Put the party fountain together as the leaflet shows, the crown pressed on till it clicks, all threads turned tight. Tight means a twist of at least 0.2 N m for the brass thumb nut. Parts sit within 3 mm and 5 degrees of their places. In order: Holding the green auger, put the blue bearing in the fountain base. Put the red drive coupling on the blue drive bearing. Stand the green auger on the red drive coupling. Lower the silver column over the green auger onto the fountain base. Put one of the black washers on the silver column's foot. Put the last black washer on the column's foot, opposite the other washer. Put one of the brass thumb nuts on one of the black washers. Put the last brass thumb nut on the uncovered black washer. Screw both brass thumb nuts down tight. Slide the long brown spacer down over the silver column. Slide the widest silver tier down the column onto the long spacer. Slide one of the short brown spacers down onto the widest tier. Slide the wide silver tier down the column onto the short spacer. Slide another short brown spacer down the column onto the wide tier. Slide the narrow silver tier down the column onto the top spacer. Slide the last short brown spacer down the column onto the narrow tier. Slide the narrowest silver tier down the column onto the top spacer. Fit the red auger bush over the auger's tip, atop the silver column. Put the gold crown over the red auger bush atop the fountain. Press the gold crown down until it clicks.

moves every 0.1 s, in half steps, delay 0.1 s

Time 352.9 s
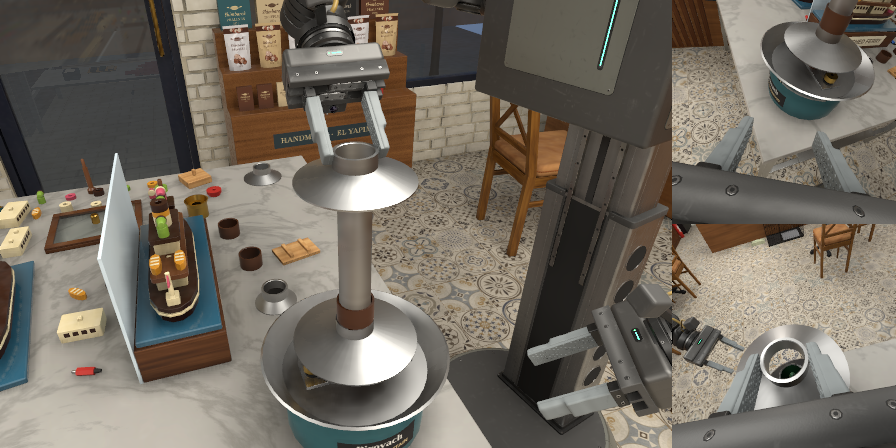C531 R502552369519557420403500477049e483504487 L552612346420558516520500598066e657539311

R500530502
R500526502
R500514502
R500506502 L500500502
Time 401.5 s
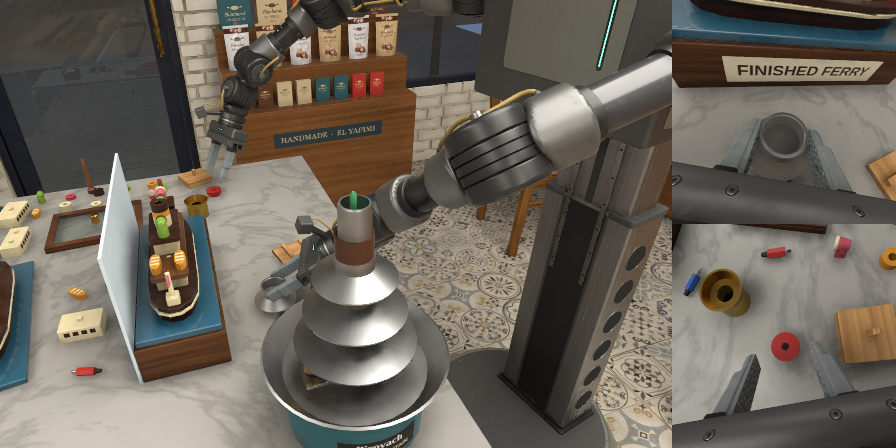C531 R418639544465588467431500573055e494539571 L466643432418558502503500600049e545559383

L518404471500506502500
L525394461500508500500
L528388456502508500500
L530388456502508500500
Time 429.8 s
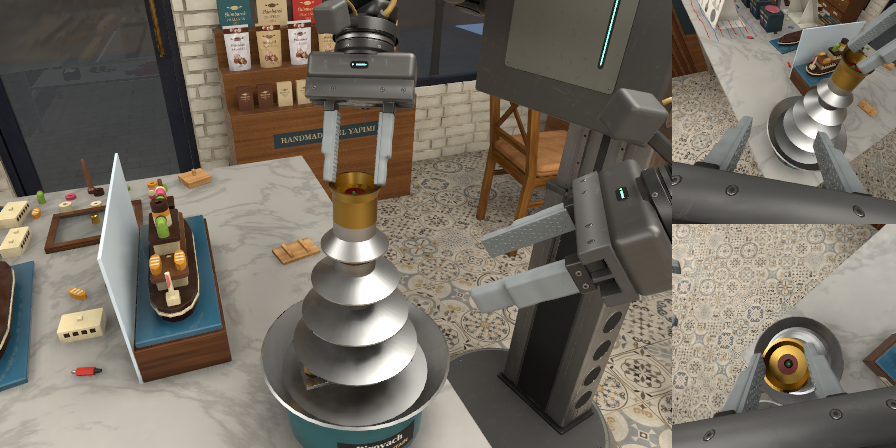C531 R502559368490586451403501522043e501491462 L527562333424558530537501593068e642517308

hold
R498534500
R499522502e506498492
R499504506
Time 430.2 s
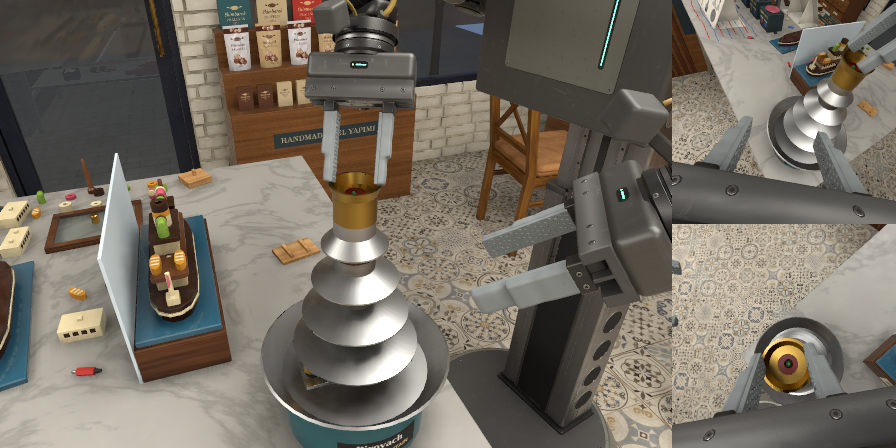C531 R502559368490586450403501522043e500491462 L527562333424558530537501593068e642518308

R503476512
R506444523
R509424547
R516426572500500500537
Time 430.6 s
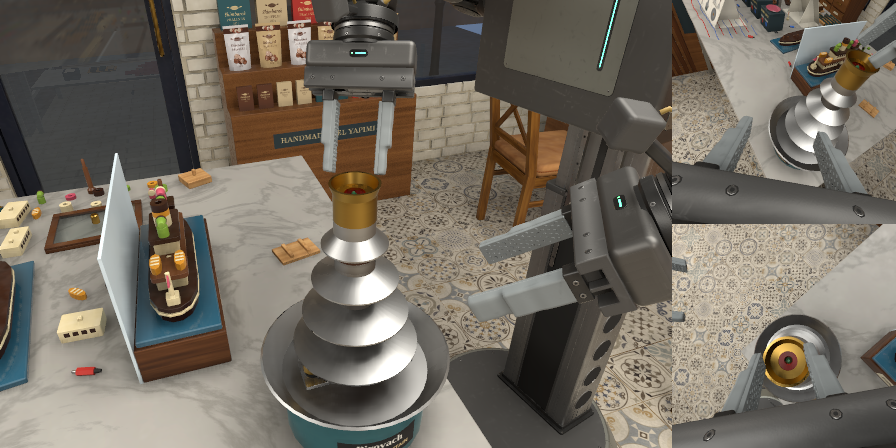C531 R502554369490587453403501522043e502486464 L526563332424558530537500593068e642518308

R518430590
R517434597
R516440591
R516446583
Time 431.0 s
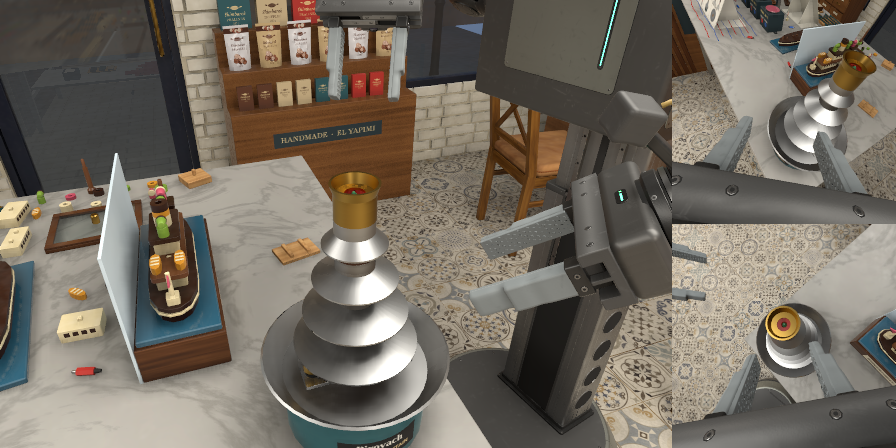C531 R505539386490587452403501522061e499476479 L526562333424558530537501593068e642517308

R515460560
R510474541502500500500
R505488519
hold
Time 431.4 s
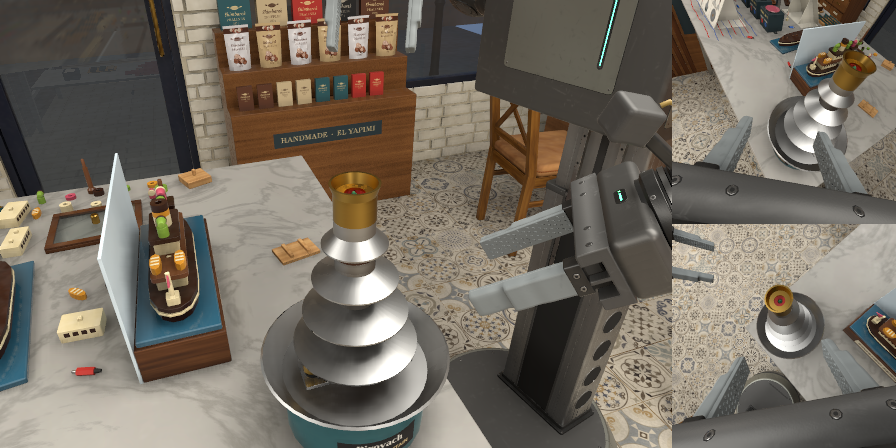C531 R508530399490587452403501522080e498471491 L526562333424558530537501593068e642517308

hold
hold
hold
hold
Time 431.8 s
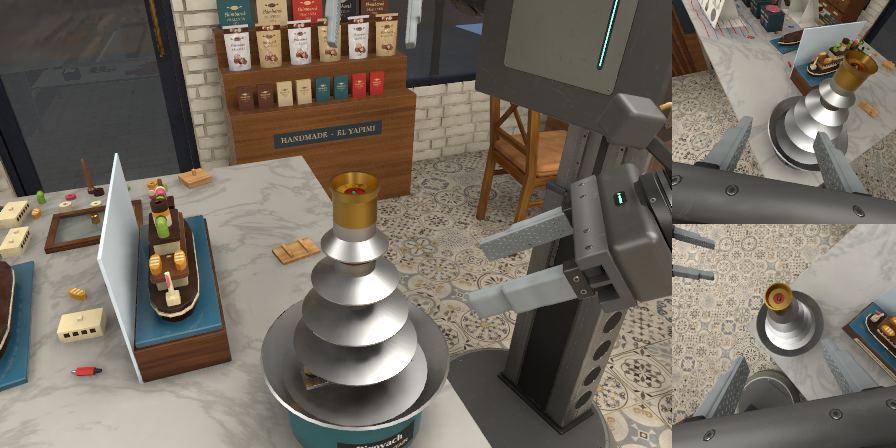C531 R508530399490588453403501522080e498470491 L526562332424558530537500593068e642517308

hold
hold
hold
hold
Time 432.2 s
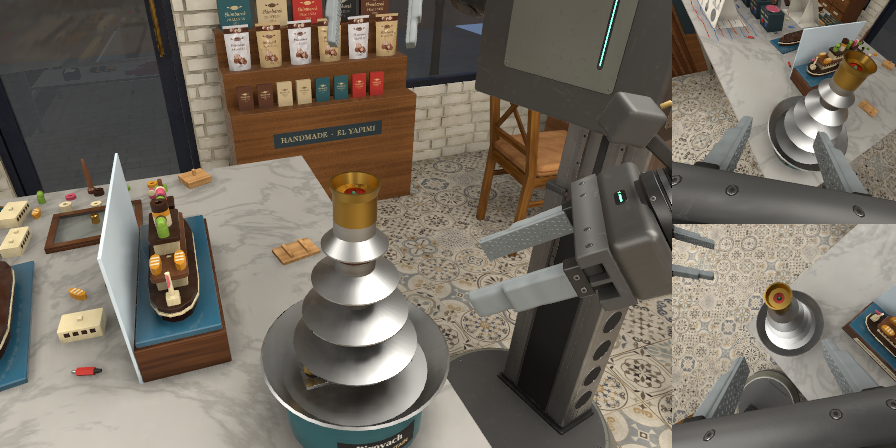C531 R508530400490588453403501522080e498470491 L526562333424558530537501593068e642517308

hold
hold
hold
hold
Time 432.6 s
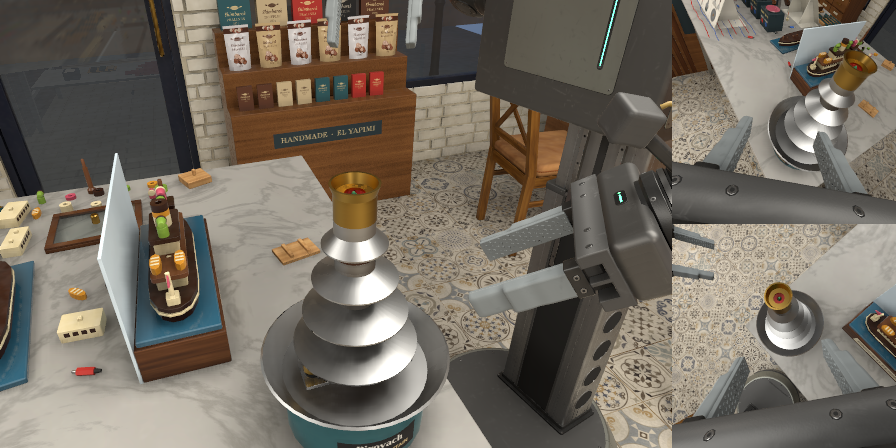C531 R508530400490588453403501522080e498470491 L526562333424558530537501593068e642517308

done
